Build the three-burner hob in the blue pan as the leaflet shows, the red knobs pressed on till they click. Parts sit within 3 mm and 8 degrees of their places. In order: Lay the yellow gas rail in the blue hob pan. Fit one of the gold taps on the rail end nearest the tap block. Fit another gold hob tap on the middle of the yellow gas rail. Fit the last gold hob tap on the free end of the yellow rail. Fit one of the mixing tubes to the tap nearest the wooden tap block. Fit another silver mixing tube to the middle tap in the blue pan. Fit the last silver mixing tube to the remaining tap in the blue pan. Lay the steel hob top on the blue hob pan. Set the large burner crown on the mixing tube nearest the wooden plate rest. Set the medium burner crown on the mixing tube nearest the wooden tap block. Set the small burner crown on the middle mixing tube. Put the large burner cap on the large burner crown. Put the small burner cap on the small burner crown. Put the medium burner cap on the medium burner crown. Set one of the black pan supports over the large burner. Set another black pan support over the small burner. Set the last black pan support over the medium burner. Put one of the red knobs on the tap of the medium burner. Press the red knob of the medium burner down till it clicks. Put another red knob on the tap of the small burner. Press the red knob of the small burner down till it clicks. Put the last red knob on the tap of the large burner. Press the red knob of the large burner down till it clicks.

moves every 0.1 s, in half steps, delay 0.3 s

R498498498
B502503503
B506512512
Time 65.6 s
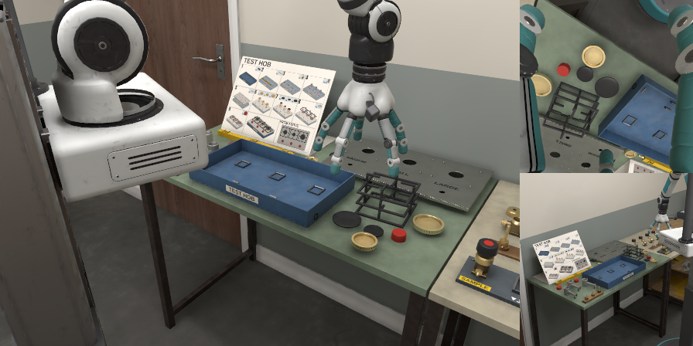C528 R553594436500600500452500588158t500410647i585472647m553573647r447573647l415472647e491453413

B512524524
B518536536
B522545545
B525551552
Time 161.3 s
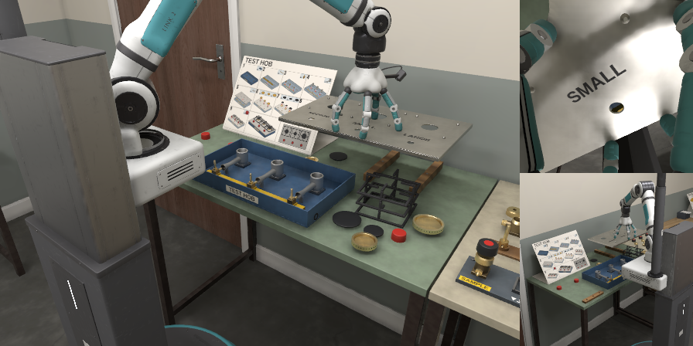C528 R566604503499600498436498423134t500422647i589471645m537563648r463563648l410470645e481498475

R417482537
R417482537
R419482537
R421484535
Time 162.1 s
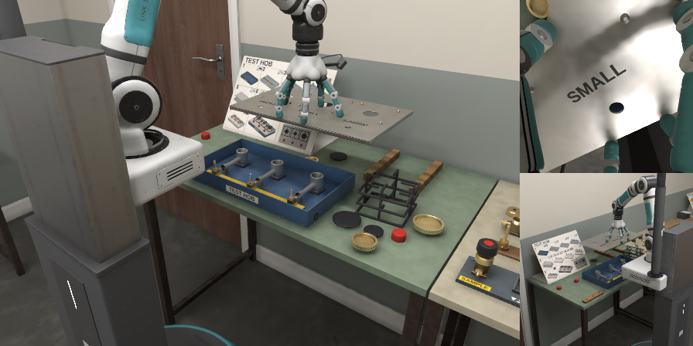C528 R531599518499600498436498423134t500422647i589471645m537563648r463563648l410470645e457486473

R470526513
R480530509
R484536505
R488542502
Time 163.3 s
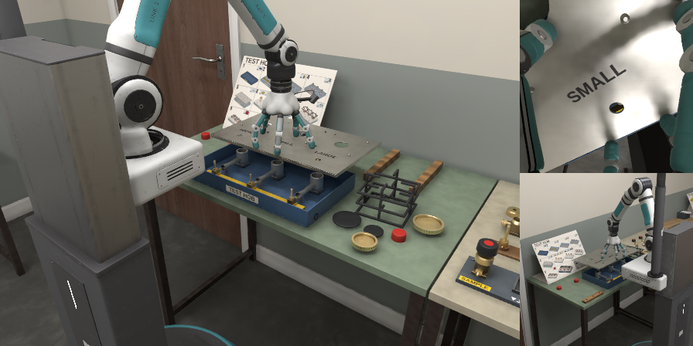C528 R516627525499600498436497423134t500422647i589471645m537563648r463563648l410470645e461489482

hold
hold
R500492498504500496500
R498494496
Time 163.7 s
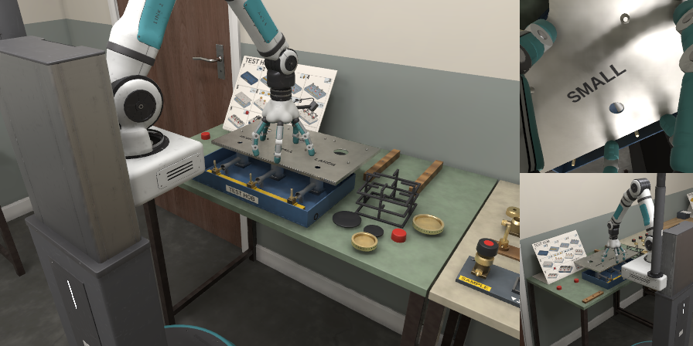C528 R516631525499600498436498423134t500422647i589471645m537563648r463563648l410470645e464491484

R482498485
R467502475
R457504467
R457504465
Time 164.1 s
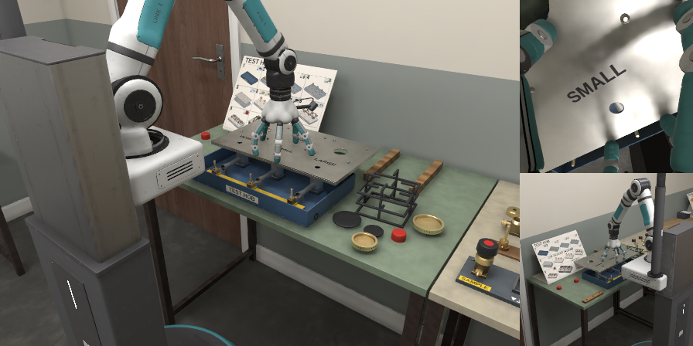C528 R516631525499600499436499423134t500422647i589471645m537563648r463563648l410470645e464491484

R455504465
R457504465
R457506467
R461506469
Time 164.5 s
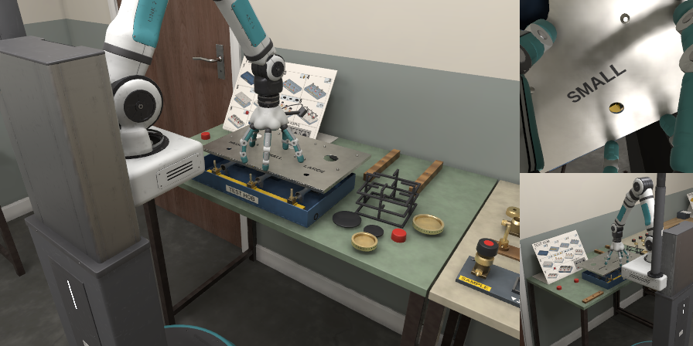C528 R507633518500600499436499423134t500422647i589471645m537563648r463563648l410470645e460489481

R473506479
R486508488
R496512494
R498514496
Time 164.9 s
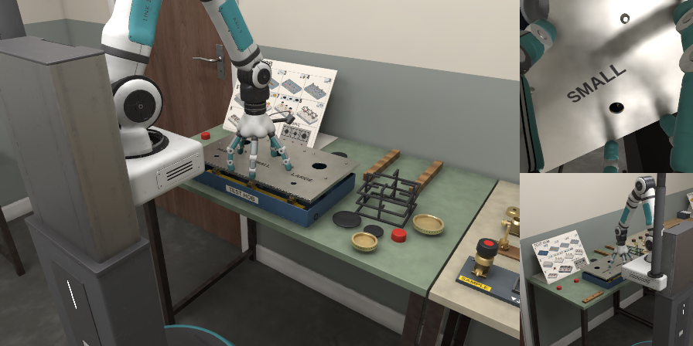C528 R498636511500600499436499423134t500422647i589471645m537563648r463563648l410470645e456487478

R500512498
R500512498
R500514498
R500512498
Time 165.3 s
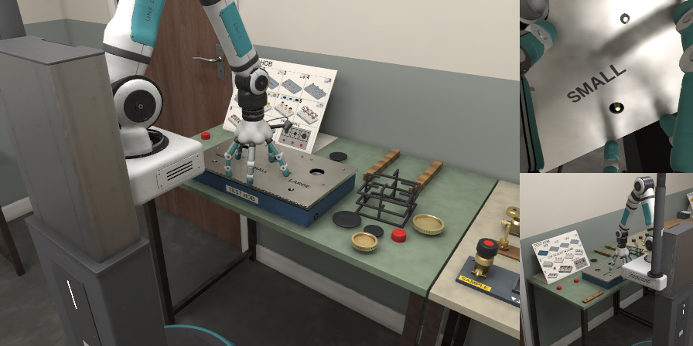C528 R497640510499600499436498423134t500422647i589471645m537563648r463563648l410470645e458488480

R498504498
hold
hold
R500504498502500500500t500547496i502499499m479466497r521465497l499500499
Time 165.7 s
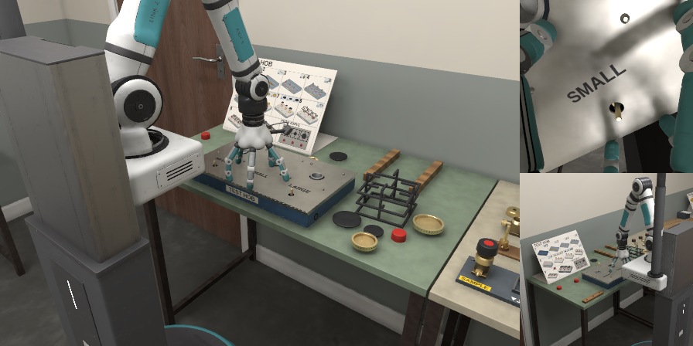C528 R497643510499600499436499423133t500422647i589471645m536563648r463563648l410470645e461489482

R500502498t500526503i510496494m491482502r509482502l490497494
R498500498t500502501i516495490m505501501r495501501l487496492
R498496496t500494499i518494488m512508499r489508499l482495489
R496494496t500493499i515495489m514509498r487509498l485495489
R496492494t500492498m514506497r488505497
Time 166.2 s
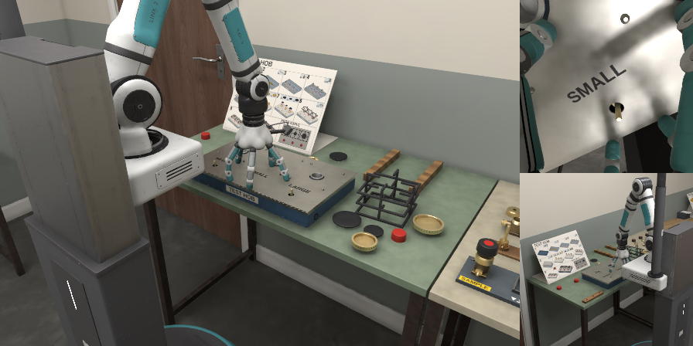C528 R497643510499600499436499423132t500422647i592470643m535563648r465563648l408470643e462490482

R498490496t500496499m506500499r494500499
R498492498m502498500r498498500
R498494498t500501500l499500499
Rm499499500
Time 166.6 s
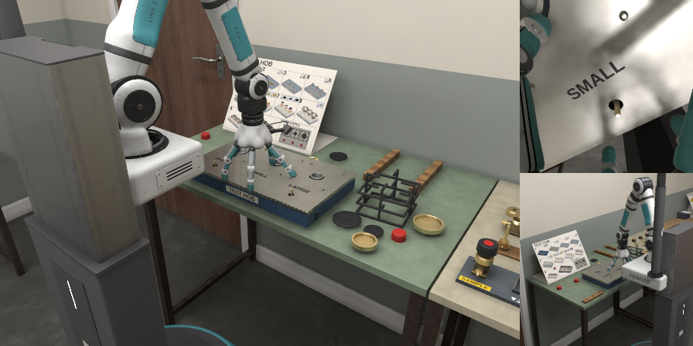C528 R497642510499600499436499423154t500416647i611464631m548570647r452570647l389464631e460489481

hold
hold
hold
hold
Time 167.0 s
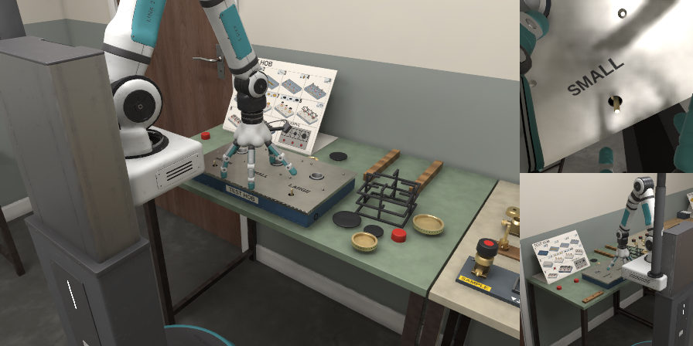C528 R497641510499600499436499423154t500415646i612463629m550568647r450568647l387463629e459488480

R502500498
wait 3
R500482496
R500468498
R500474498
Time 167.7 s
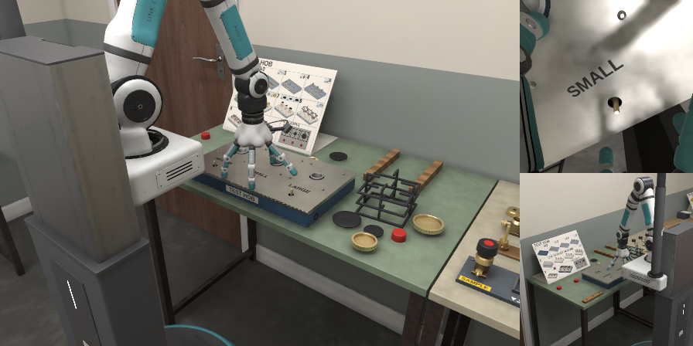C528 R497641510499600499436499423154t500415646i612463629m550568647r450568647l387463629e460488480

hold
R500498498
hold
hold
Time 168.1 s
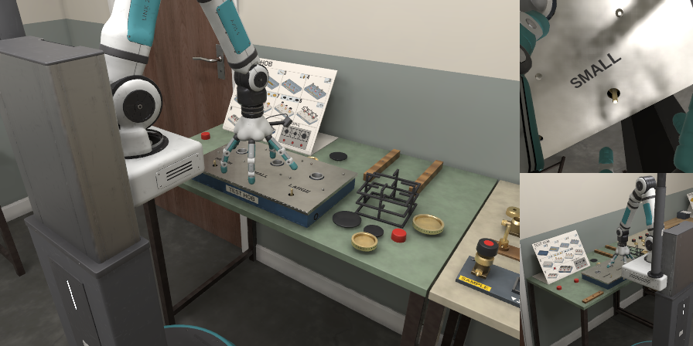C528 R497636510499600500436499423154t500415646i612463629m550568647r450568647l387463629e456487477

Ri497501503m500501500r500501500l504501503
Rt500498500i488504509m501502500r499502500l512504509
Rt500496500i479507514m503504500r498503500l521507514
Rt500496500i477508513r498503500l522507513
Ri484505509l516505509
hold
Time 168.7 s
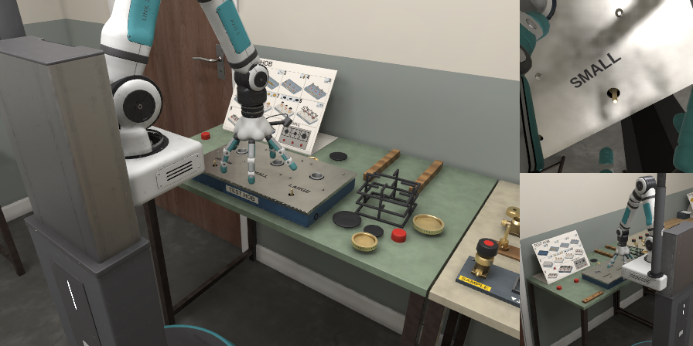C528 R497636510499600499436499423155t500414646i609465633m550569647r449569647l392465633e456487477

hold
hold
R510482494
R524466487t500503500i498501500m499498500r501498500l502501500
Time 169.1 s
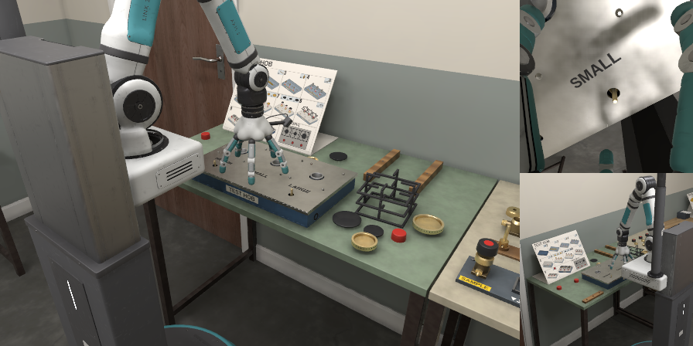C528 R497636510499600499436499423158t500410646i587472646m553573646r447572646l413472646e456487477

R553470474500504500500t500507500i495502500m497496500r503495500l505502500
R581486461t500509500i492503500m495493500r505493500l508503500
R598494455500504500500t500510500i491503500m494492500r506492500l509503500
R600496453500506498500t500509500i491503499m494492500r506492500l510503500
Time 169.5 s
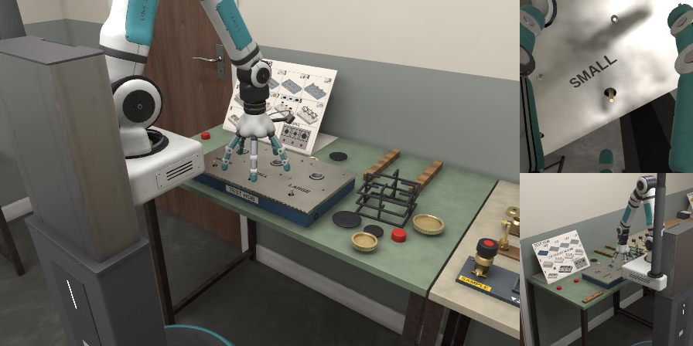C528 R500633509499600500436499423158t500411646i585472647m552572647r448572647l415472647e454486475

R596496453498506498500t500507500i491503500m494492500r506492500l510503500
R596494453498504498500t500505500i490503500m494492500r506492500l510503500
R596494455500504498500t500505500i490503500m493491500r507491500l510503500
R598494455500506498500t500506500i491503500m497497500r503496500l504501500
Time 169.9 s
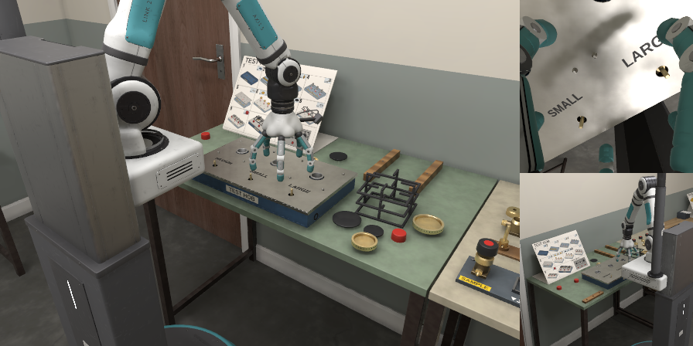C528 R519631500499600500433499426138t500424647i574476647m545562647r455562647l426476647e462488473

R598494453500506500500t500507500i496501500m497497500r503496500l504501500
R596494453498504500500t500501500m499499500r501499500l502501500
R596494455498504498500t500508501i483506499m488483499r512484499l519506499
R596492455500506498500t500498500i499500500m500499500r501499500l501500500
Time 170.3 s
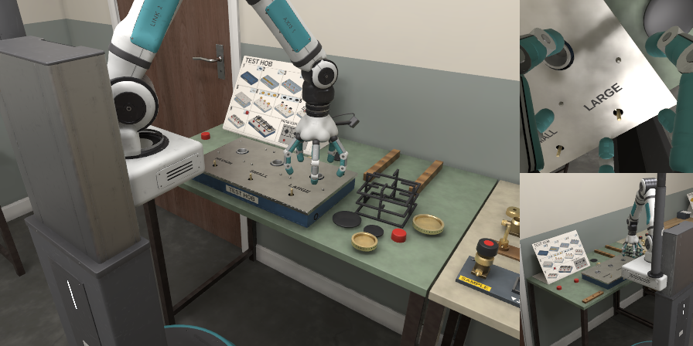C528 R540630490500600500430500428118t500431647i562480647m538553647r462553647l437479647e474493471

R596492455500506498500t500501500i502499500m502501500l498500500
R594494455500504498500t500501499i506498500m504505500r496506500l494498500
R594494455500504498500i503499500m502502500r498503500
R596492455500506498500l499500500
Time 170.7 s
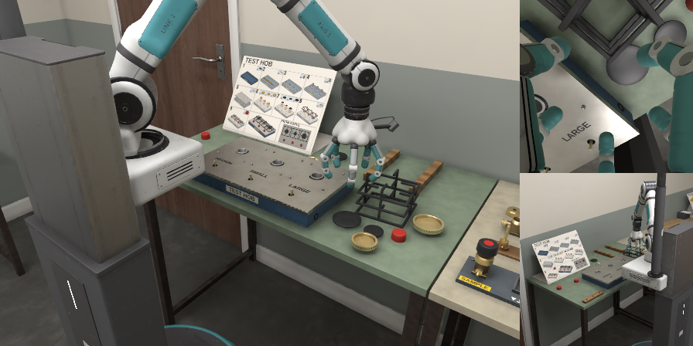C528 R562629481499600500427499431099t500437647i552483647m532545647r468544647l447483647e486500468

R596492455500506498500
R594494455500504498500
R591496457500504498500
R585502459498504498500
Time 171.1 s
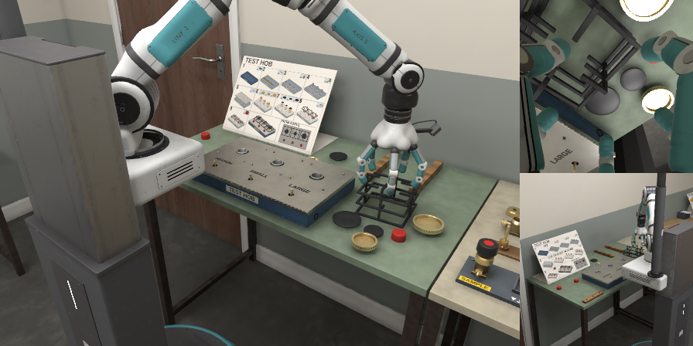C528 R583628471499600500425499434108t500438646i559481647m537550647r464550647l441481647e498510464

R565516468498504498500
R543530479
R522546489500502498500
R510558494
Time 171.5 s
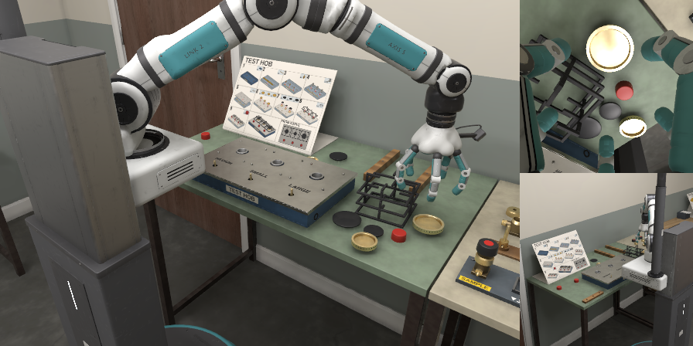C528 R603628461499600500423499437108t500438646i559481647m537550647r464550647l441481647e509526460

R502560498
R498550500
R498528500
R498508500
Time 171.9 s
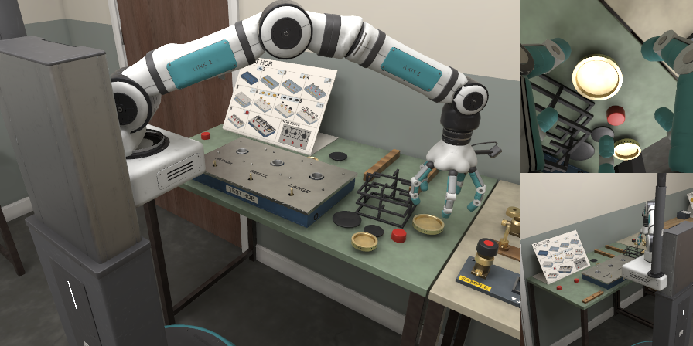C528 R610638458499600499422499438108t500438646i559481647m537550647r464550647l441481647e515538459

hold
hold
hold
hold
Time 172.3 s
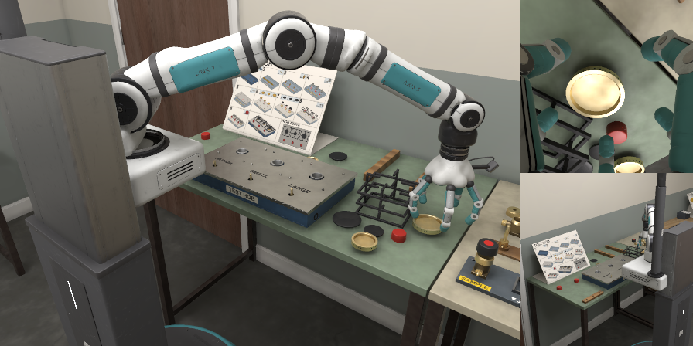C528 R610645458500600499422499438108t500438646i559481647m537550647r464550647l441481647e517542459

R496496502
hold
R496496502
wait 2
R494512500
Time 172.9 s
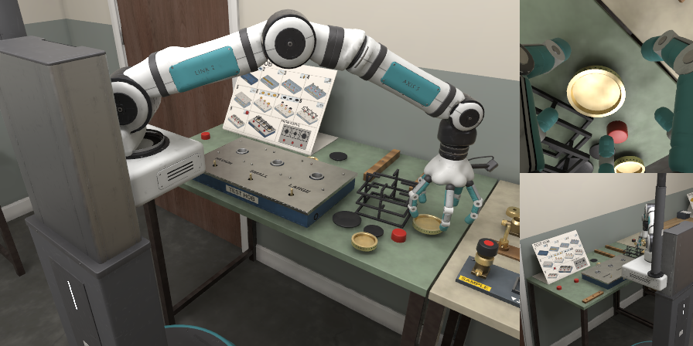C528 R610645459500600499422500438108t500438646i559481647m537550647r464550647l441481647e517541459

R492528500
R494534500502500500500
R498528500
R498526500
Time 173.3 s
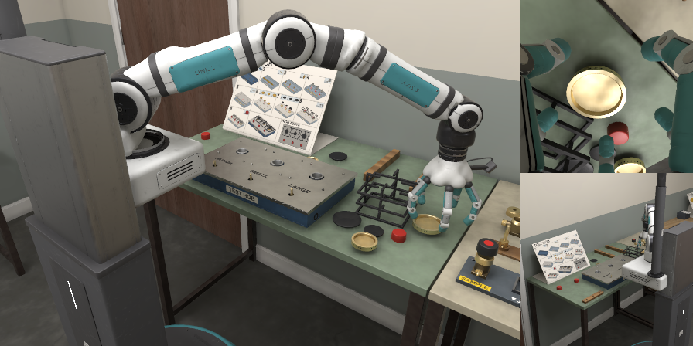C528 R610647459500600499422499438108t500438646i559481647m537550647r464550647l441481647e517541459

R496522500
R496514500
hold
hold
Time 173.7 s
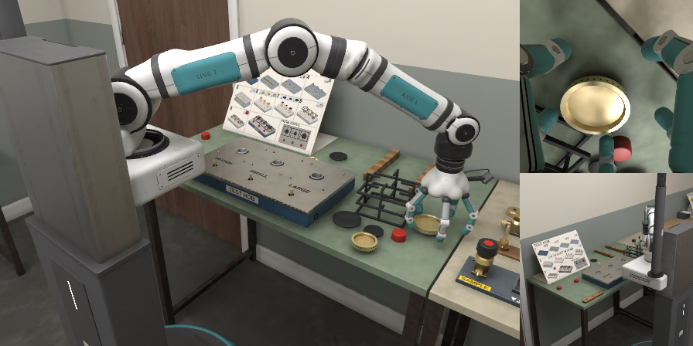C528 R610654459500600500422500438108t500438646i559481647m537550647r464550647l441481647e518545459

Rt500502501i499501500m499499500r501499500l501500500
Rt500505501i496502500m497497500r503496500l504501500
Rt500505500
Rt500504500i496501500m497497500r503496500l504501500
Rt500504500i495501500m497496500r503496500l505501500
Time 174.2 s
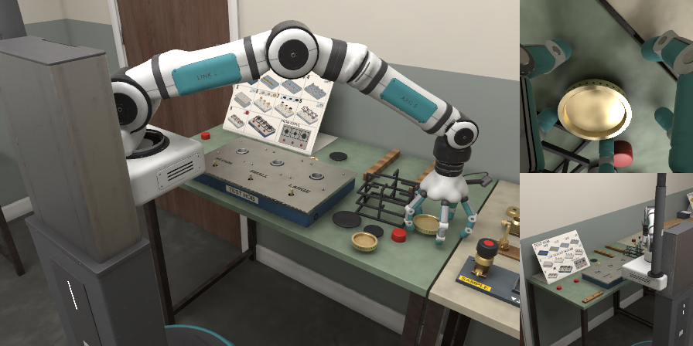C528 R609655459500600500422500438107t500439647i559481647m536550647r464550647l441481647e518546459

Rt500505500r503496500l505502500
Rt500505500i495502500m497496500r499500500l499500500
Rt500505500i495502500m497496500l498500500
Rt500505500i495502500m497496500
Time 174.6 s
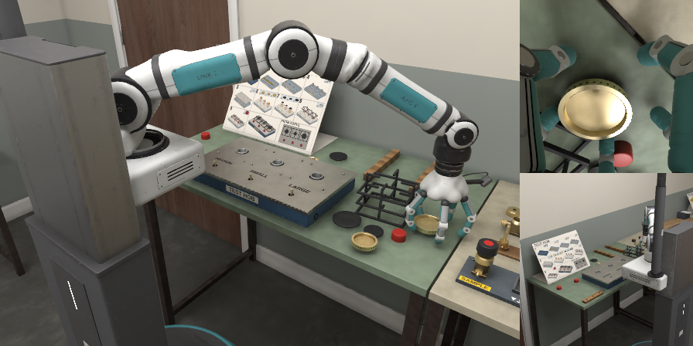C528 R609655459500600500422500438097t500444647i554482647m533546647r467546647l445482647e518546459

Rt500505500i495502500m497496500
Rt500506500i495502500m497495500
Rt500506500i495502500m497495500
Rt500506500i494502500m497495500
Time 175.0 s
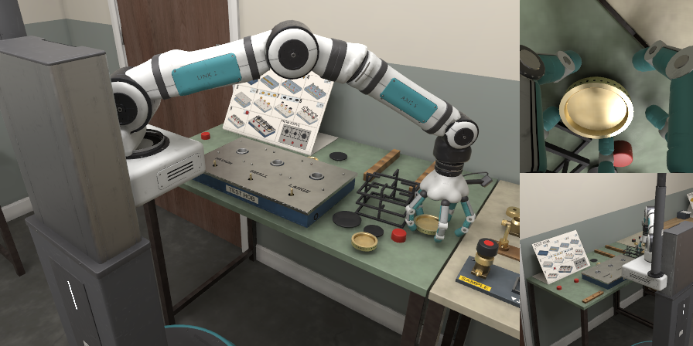C528 R609655459500600500422500438089t500451647i548485647m530541647r466546647l445482647e518546459

Rt500506500i494502500m496495500
Rt500506500i494502500m496495500
Rt500506500i494502500m496495500
Rt500506500i494502500m496495500
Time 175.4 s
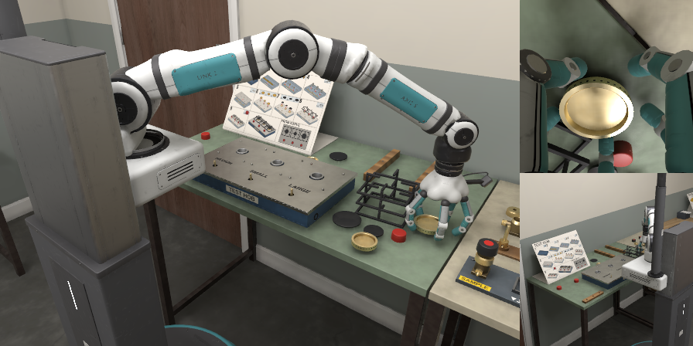C528 R609655459500600500422500438079t500459647i542487647m526536647r466546647l445482647e518546459

Rt500501500i494502500m496495500
Ri494502500m496495500
Ri494502500m499499500
Ri494502500
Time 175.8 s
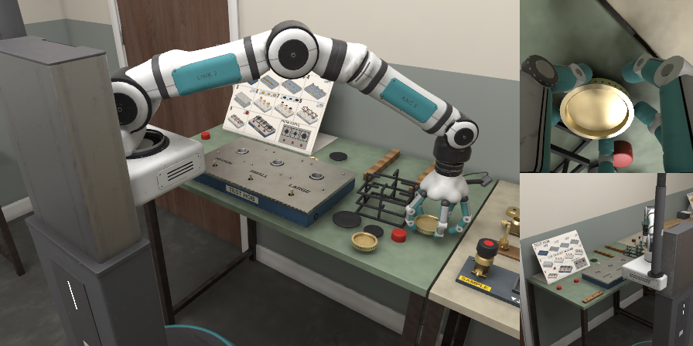C528 R609655459500600500422500438070t500465647i535489647m522530647r466546647l445482647e518546459

Ri494502499m501501499
Ri494502499
Ri494502500
Ri495501500
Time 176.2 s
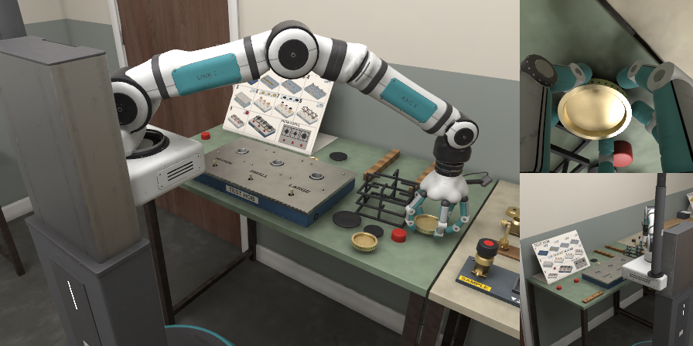C528 R609655459500600500422500438070t500464647i528491647m520528647r466546647l444482647e518546459

Rt500505498i496501497m497496498r504496499l505502499
Rt500511496i488504493m491488495r510487498l515505498
Rt500516493i481506488m487482491r515480495l524508495
Rt500515494i480506488m487483491r515479495l525508495
